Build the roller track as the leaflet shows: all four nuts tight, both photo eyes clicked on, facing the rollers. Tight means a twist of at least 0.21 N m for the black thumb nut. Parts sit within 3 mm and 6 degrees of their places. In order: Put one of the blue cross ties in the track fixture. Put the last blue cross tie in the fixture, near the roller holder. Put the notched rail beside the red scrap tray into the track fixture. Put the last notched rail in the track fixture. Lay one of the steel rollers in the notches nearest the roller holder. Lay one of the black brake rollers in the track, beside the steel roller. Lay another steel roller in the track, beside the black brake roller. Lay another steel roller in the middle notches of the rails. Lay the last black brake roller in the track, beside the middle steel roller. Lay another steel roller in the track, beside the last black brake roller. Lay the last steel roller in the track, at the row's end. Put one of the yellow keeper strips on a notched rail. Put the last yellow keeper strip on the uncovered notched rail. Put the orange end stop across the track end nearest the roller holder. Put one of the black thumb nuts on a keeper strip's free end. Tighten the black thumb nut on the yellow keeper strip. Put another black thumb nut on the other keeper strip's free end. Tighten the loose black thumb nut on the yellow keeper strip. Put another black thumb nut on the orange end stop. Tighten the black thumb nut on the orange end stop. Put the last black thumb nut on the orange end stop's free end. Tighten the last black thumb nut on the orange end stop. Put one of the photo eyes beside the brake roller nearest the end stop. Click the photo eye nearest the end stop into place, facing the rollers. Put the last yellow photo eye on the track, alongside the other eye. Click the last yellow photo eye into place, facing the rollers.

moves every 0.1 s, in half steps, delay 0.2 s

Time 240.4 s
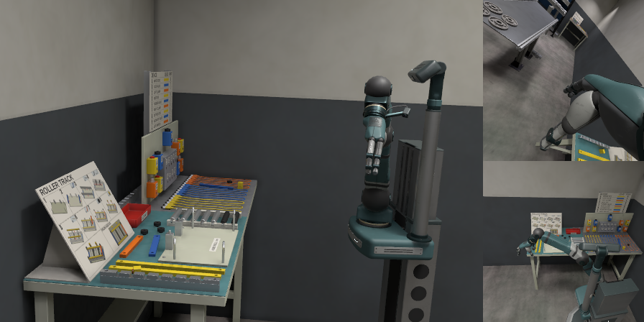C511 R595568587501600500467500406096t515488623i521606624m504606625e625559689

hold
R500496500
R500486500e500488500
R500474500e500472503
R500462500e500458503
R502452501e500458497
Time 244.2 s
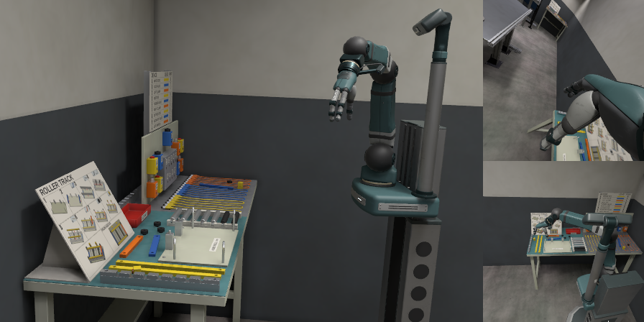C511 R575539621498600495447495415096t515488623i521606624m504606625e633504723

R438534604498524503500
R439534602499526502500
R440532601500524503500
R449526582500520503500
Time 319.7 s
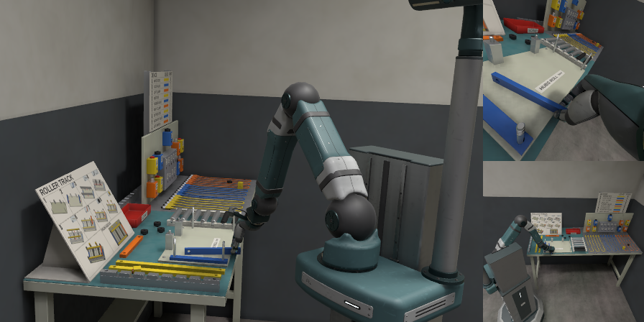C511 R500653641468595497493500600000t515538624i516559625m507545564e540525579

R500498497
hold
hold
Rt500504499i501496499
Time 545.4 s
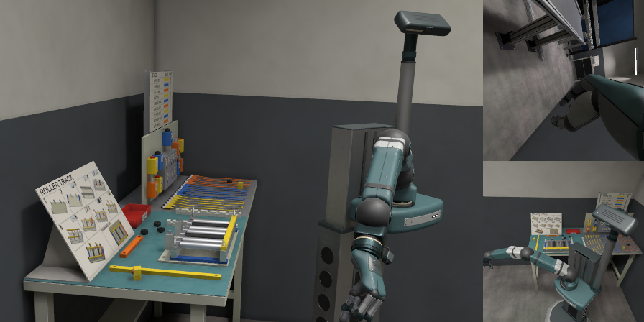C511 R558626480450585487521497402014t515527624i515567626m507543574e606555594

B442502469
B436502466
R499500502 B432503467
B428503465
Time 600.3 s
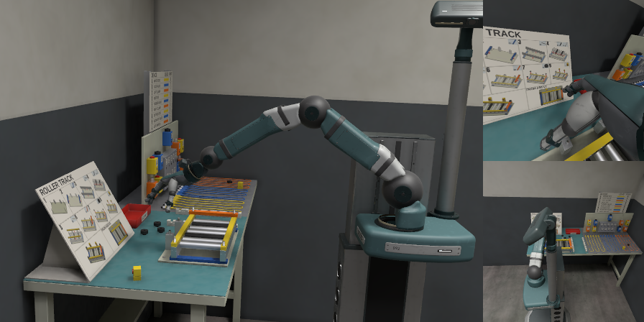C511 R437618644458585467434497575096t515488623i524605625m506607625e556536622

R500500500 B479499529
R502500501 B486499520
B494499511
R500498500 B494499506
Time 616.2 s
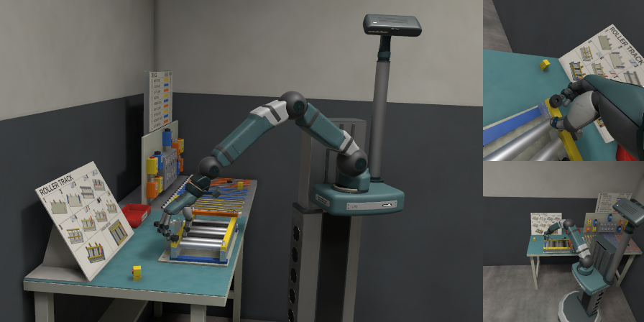C511 R454638633500600500409500459035t516523624i525575626m507571625e545536678

R503502448500492500500i500500499m500501500
R524496448500490500500i500501500
R532498447500490500500
R545500469t508508499
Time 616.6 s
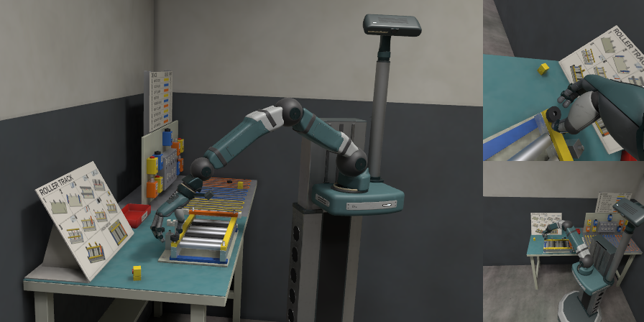C511 R450638626500600500410501456038t509518624i524570625m506570625e542541676

R557500502499496502500t505508499
R534496537499502502500t501502500
R496498556500508500500t499500500
R468502566501514498500
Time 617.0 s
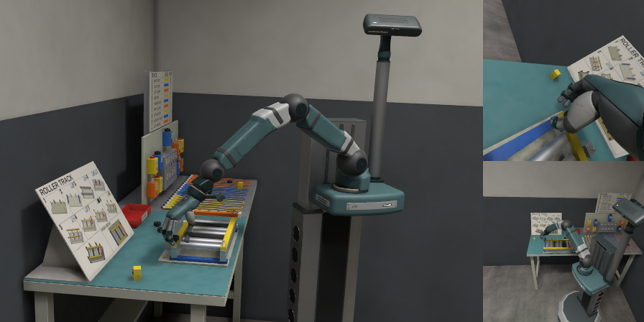C511 R459638622499600500412499452033t517524624i524571625m506571625e546537674

R462504570500514497500t499499500
R456502536m499492498
R450502488501502498500i499493499m500498499
R471502453500494500500m501500500
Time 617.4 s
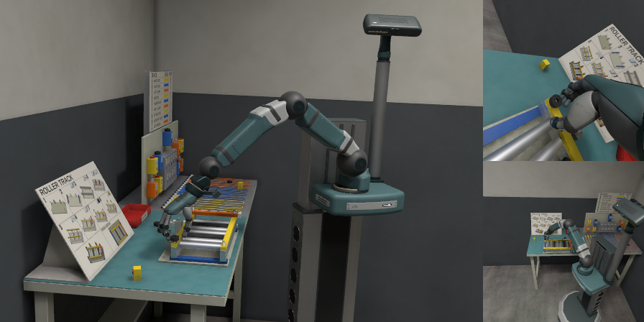C511 R454638633500600500409500459035t515523624i524575626m506571625e545536678

R504502447500492500500i500499500m500501501
R524496448499490502500
R531498448499490502500t507504500
R545500469t509508500
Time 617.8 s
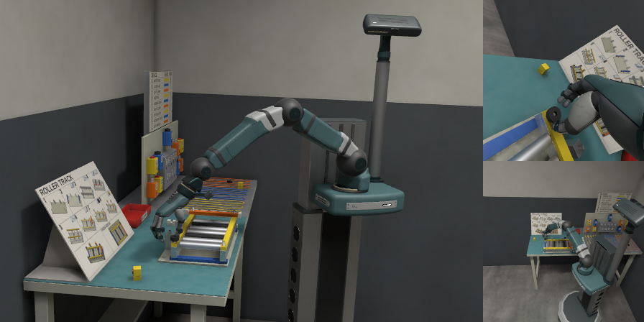C511 R450638626501600500410501456038t508518624i524570625m506571625e542542676

R557502502500496500500t506508500
R534498537500502500500t501502500
R496498556500508500500t498500500
R469502567501514498500t498499500
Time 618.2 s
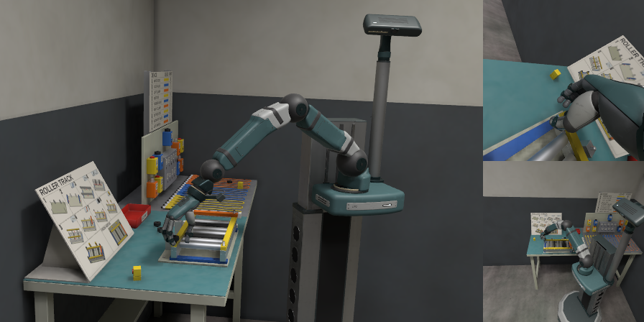C511 R459638622500600500412500452032t517524624i524570625m506571626e546537673

R462504570500514497500m499492498
R454502538m499492497
R450500488500502500500i498493499m500498499
R469502455500494500500m500501500
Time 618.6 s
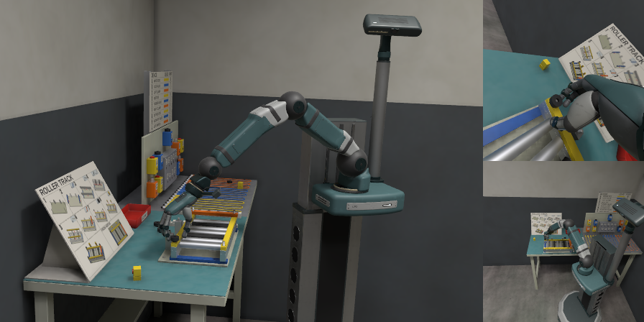C511 R454639633500600500409500459035t516523624i524574626m506571625e545536678

R503502446500492500500
R524496448499490502500i500501500
R532498447499490502500t507503500
R545500469500492500500t509508500
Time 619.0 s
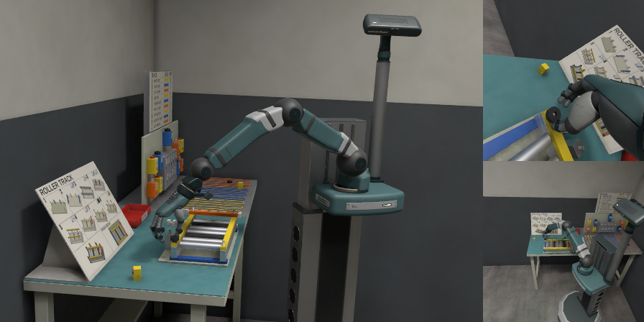C511 R450639626501600500410501456038t508518624i523570625m506571625e542542675

R557502502t506508499
R534498537500504500500t501502500
R496498556500510500500t499500500
R469502567500512500500t498499500
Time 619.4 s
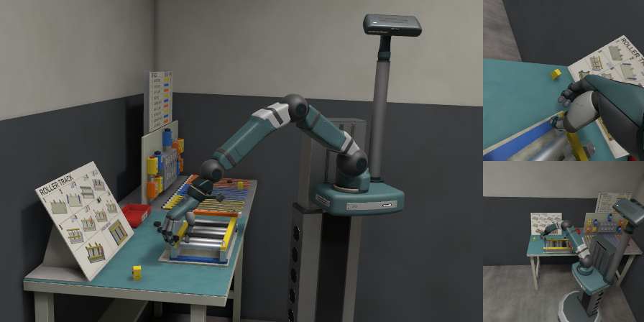C511 R459639622500600500412500452033t517524624i523571625m506571625e546538673

R462504570501512498500m498492499
R456502536i499496500m499492499
R450500488i499492499m500498500
R471502453500496500500i500497500
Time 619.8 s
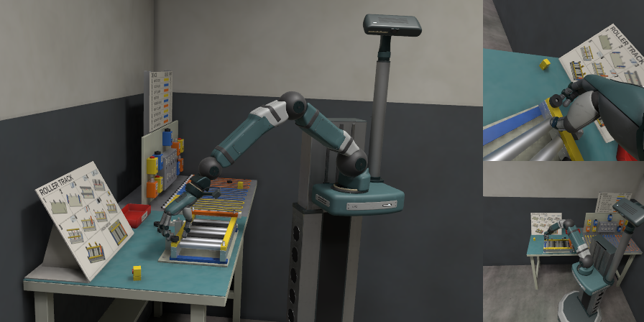C511 R453639633500600500409500459035t516523624i524575626m506571625e545536678

R503500446499492502500i500499500m500501500
R524496448499490502500i500501500
R531498448499490502500t507503500
R545500469t509509500
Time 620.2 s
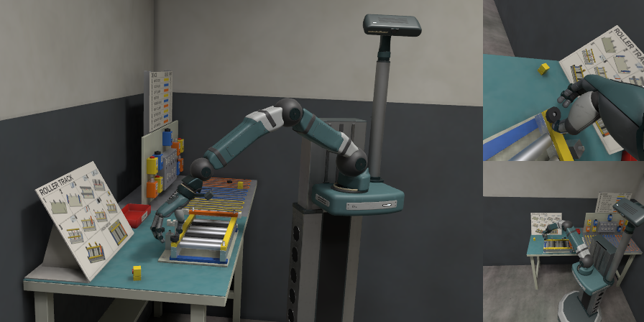C511 R450639626500600500410500456038t508517624i524570625m506570625e542542675

R557502502500496500500t506509500
R534498537500502500500t501502500
R495498557500510500500t499499500
R468502566500514497500t498498500
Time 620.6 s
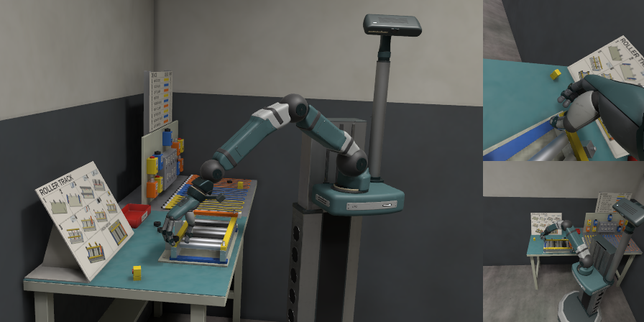C511 R459639622500600500412500452032t517524624i524571625m506571625e546538673

R463504568501514498500
R456502536m499492499
R450500488500500500500i499493499m500498500
R472502455500494500500
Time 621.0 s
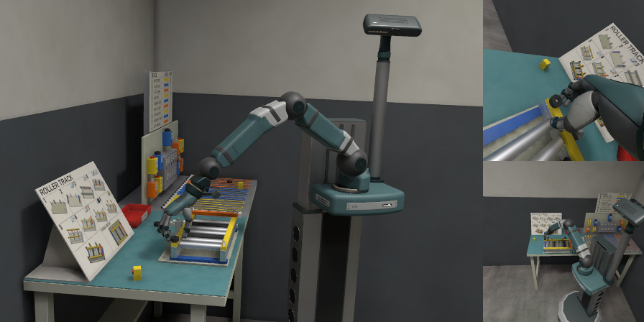C511 R454639633500600500409500459036t515523624i524575626m506571625e545536678

R502502450500492500500i500499500m500501500
R514498470
R508498483t507503500i500501500
Rt508507500
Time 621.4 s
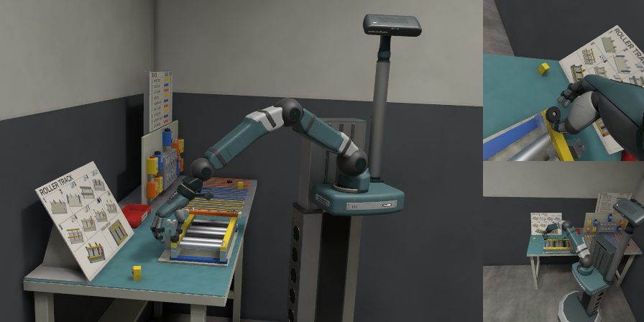C511 R449639626500600500410501456037t509518624i524570625m506570625e542542675

Rt510509500
Rt510511499
R502500488500498500500t510512499
R509500469500496500500t510514498
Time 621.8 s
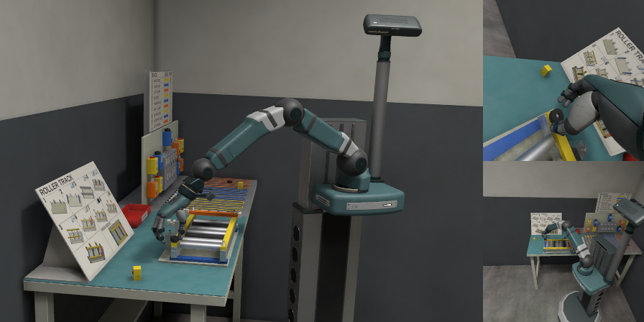C511 R450639625500600500410500456041t511516625i524571625m506571625e542542675

R526500462499494502500t510515498
R549500480499494502500t509516498
R554500515500498500500t499502500
R522496546500506500500t495495501
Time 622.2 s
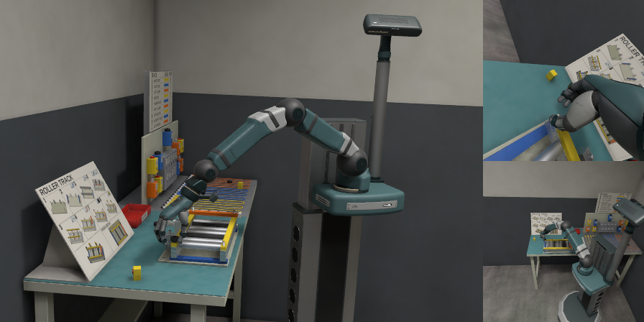C511 R454639619500600500412500452029t520527623i524571625m506571625e543541673

R484500562500512500500t494493501
R465504572501514498500
R458502566501512498500m498492498
R450500524i498494500m499492498
